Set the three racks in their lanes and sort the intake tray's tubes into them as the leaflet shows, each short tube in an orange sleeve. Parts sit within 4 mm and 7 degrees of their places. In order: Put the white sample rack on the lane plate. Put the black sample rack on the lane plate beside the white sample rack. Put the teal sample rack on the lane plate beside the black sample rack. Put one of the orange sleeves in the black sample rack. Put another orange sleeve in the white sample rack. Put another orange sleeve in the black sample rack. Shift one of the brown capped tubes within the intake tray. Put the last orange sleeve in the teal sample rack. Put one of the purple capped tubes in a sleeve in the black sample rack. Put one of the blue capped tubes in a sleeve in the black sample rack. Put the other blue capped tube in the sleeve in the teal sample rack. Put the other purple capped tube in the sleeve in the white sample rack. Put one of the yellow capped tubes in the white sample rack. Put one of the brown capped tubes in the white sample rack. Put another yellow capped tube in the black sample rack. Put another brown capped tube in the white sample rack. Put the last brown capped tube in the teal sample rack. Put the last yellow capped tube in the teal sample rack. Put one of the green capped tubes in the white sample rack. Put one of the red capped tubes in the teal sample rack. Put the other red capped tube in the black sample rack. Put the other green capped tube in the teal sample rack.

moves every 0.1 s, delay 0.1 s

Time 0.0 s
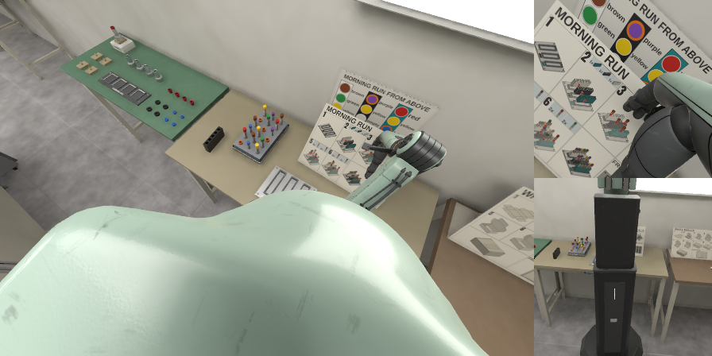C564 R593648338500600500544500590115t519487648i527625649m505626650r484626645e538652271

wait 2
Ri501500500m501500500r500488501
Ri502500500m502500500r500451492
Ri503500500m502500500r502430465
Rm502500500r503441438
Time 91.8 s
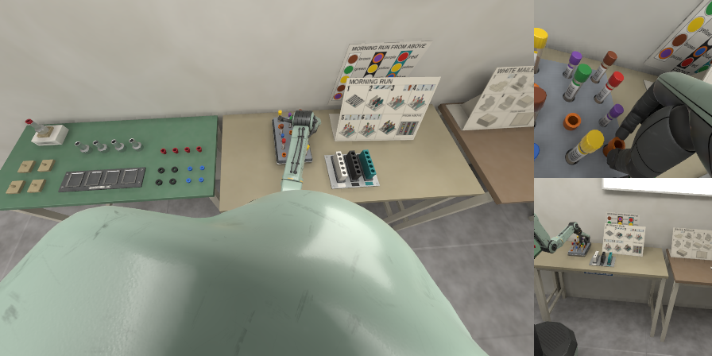C564 R545691400500600500555500584006t520538649i521572651m508553577r486550568e514651290

R501462500i502492497m500501500
R504459499m500500501
R514466494t501507498i501492498r500500501
R526477489m500499501
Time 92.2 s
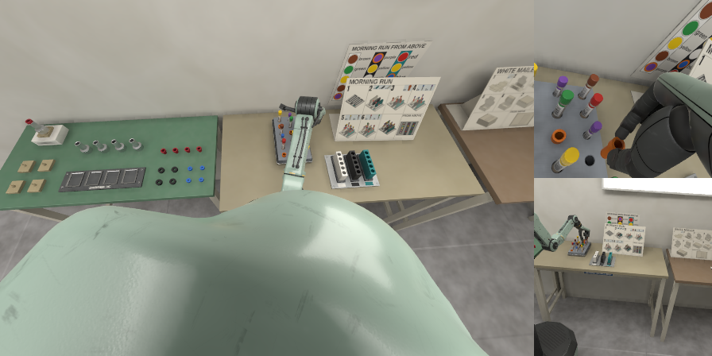C564 R546676399500600501555500584007t520538649i522572650m508554577r486551568e515649292

R537490484
R544500481i501492498m500500501r500500501
R546505480
R546504480
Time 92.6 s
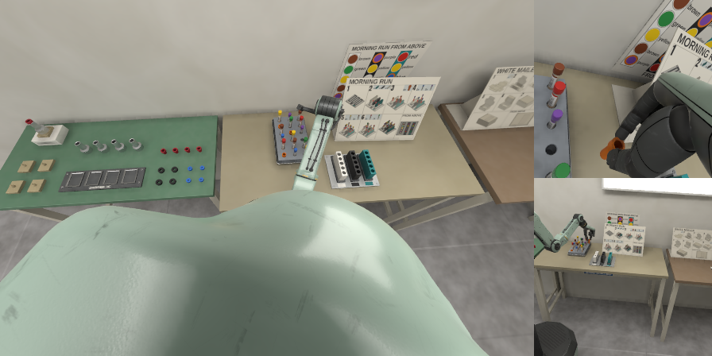C564 R563673392500600500555500584006t520538649i521572651m508553578r486551569e521649291

R545504480
R545505480
R546505479
R545504480
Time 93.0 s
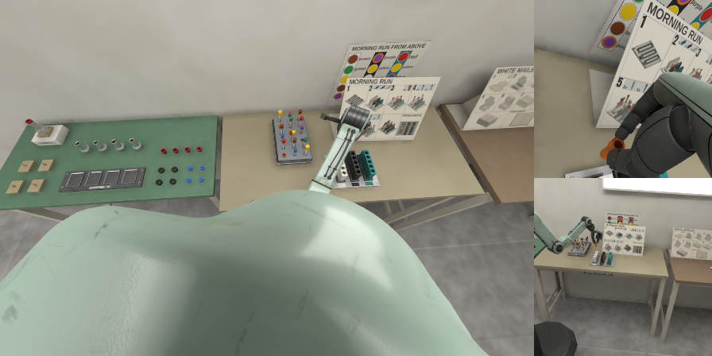C564 R583675383499600500554500584006t520538649i521572651m508553578r486551570e529649287

R541504482
R535506485
R522510490
R510513495
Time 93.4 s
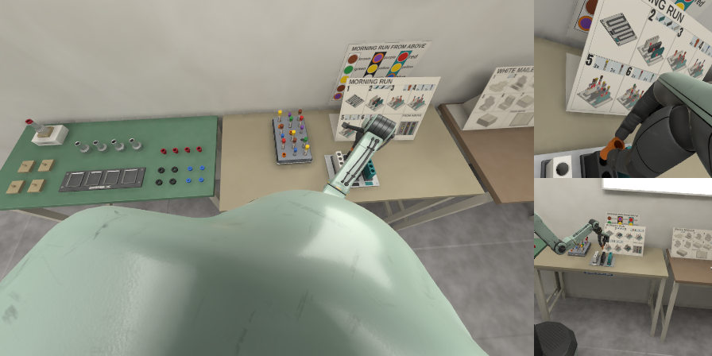C564 R600678375499600500554500584006t520538649i521572651m508553578r486551570e537648284

R503509498
hold
hold
hold
R500503500501500498500
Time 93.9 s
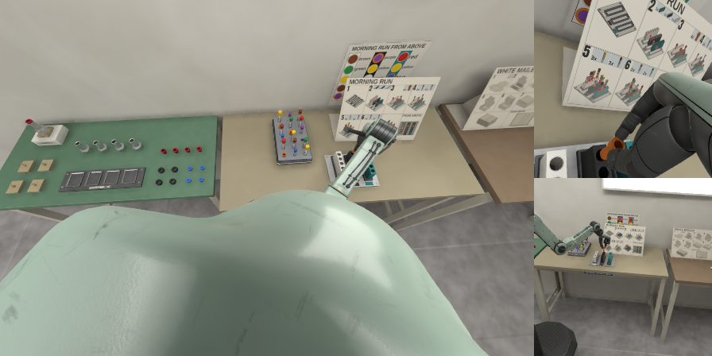C564 R601680375500600500555500584006t520538649i521572651m508553578r486551570e537648283

R501507500503500498500
R501510500
R501511500501500499500
R500513500
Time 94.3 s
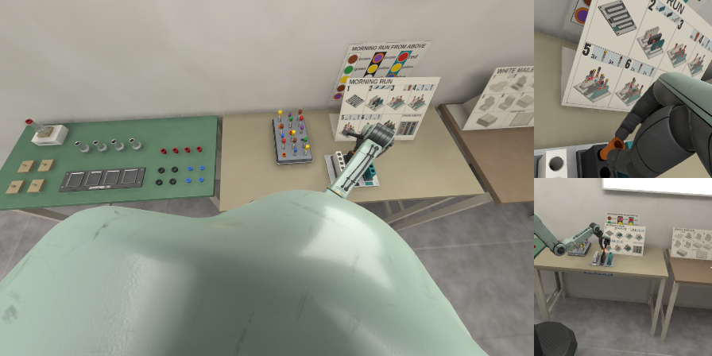C564 R602683375502600503555497584006t520538649i521572651m508553578r486551570e535650281

R499515500
R500514500
R500511500
hold
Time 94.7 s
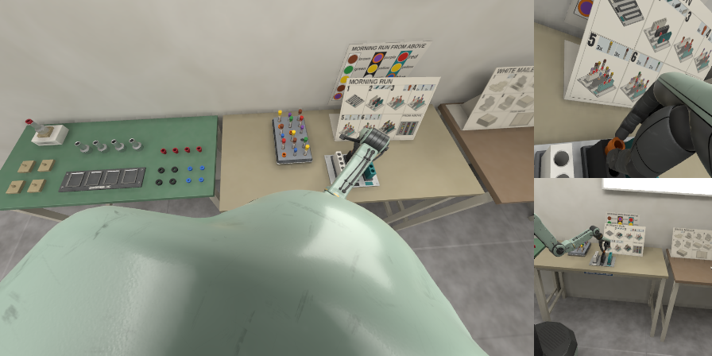C564 R602689375502600503554497584007t520537649i521572651m508553578r486551570e534650281

R500502500
hold
hold
Rt500505499i501494498
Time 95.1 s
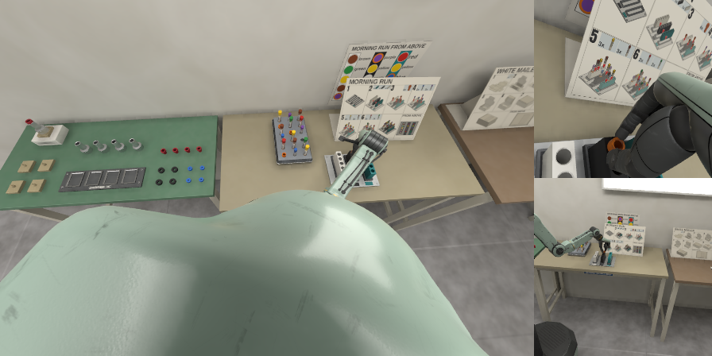C564 R602691375502600503554496584008t520537649i521573651m508554578r486551570e534650280

Rt500502500i500498500
Rt500499500i500501500
hold
R500500500t500499500i500501500
Rt500499500i500501500
Rt500497500i499503500
Rt500493499i499507499m500500502r500499503
Rm500499506r500498506
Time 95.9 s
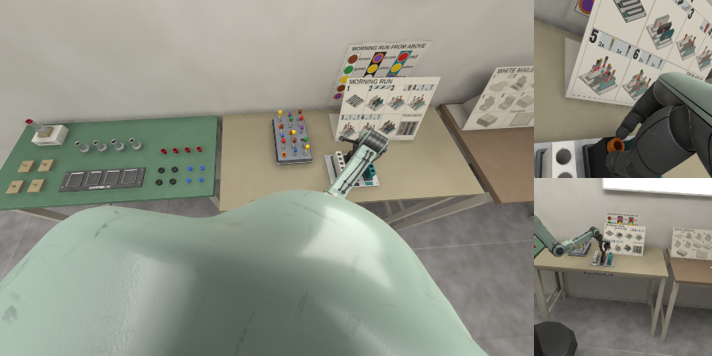C564 R602691375502600503554496584013t520533649i521577651m508554579r486551570e534650280

Rt500498500i500504499m500500505r500499506
R500498500t500502501i500501500m500499508r500499506
R500488500r500499504
R499477500t500502500r500499503
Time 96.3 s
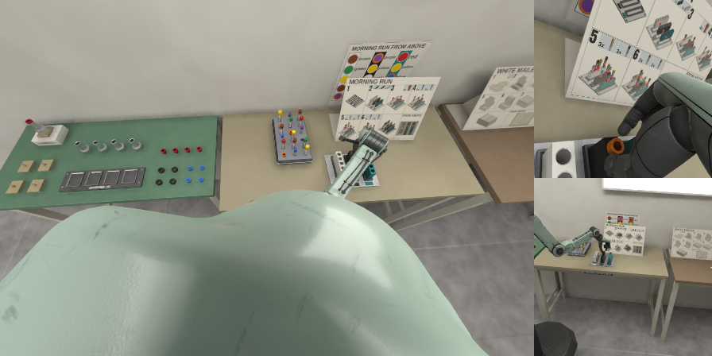C564 R602690375502600503554497584017t520531649i521581650m508552586r487549578e534650280

R494468500499497499500i500499500m499500502
R487466500498494498500
R478476501497490496500
R471489501497486494500
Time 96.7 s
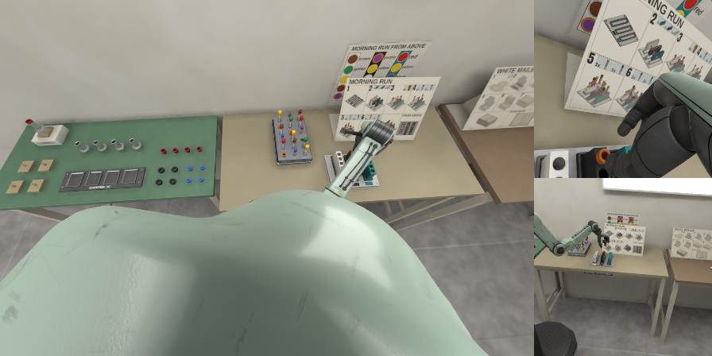C564 R596676375506600501547496588015t520532649i521580650m508552589r487548579e534650282

R468498501497484494500
R467500501496484494500
R467502500497484493500
R467502500498484493500
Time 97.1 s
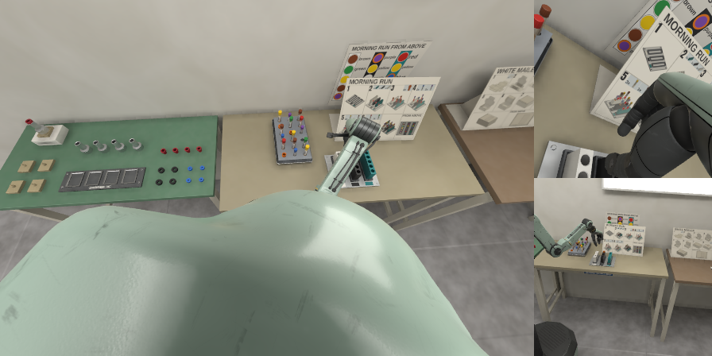C564 R583675375517598499524496597015t520532649i521580650m507552589r487548579e527653279

R466502500498484493500
R467501500498484493500
R467501500499483493500
R467502500500483494500
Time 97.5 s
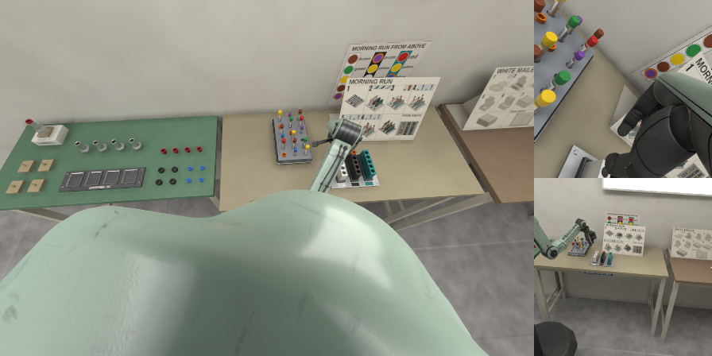C564 R570675375528596502502497600015t520532649i521580650m507552589r487548579e522655276

R468502499500484494500
R468502499500484493500
R467501499501484493500
R467501499502484493500
